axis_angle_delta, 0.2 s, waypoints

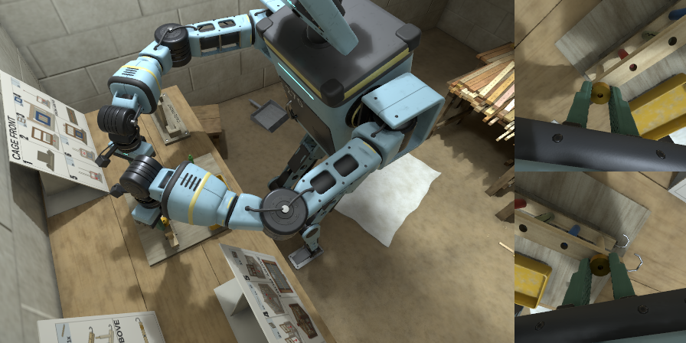R 606 -97 129, 0 0 -100, 63 -77 0, 23. L 605 95 129, 1 0 -100, -77 -64 0, 23. Base. Camera 582 553 886, -29 -51 -81, -88 48 1

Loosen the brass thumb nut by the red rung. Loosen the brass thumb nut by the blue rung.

right position: 0.0 -0.1 -0.1; rotation: 0.00 0.00 1.00 28.5; gripper: 0.0
left rotation: -0.01 -0.01 1.00 28.5; gripper: 0.0
base: -0.1 0.0 0.0
